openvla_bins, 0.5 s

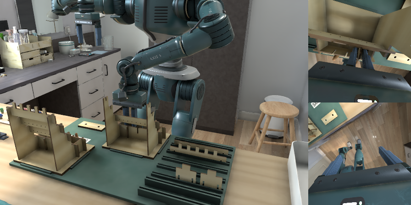R -281 -266 1131, 0 93 37, -79 -22 57, 110. L -85 76 934, 1 93 36, -92 -13 36, 17. Base. Camera 487, -1 -93 -38

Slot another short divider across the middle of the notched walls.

128 128 128 128 128 128 255 138 89 109 128 139 133 40 128 128 128
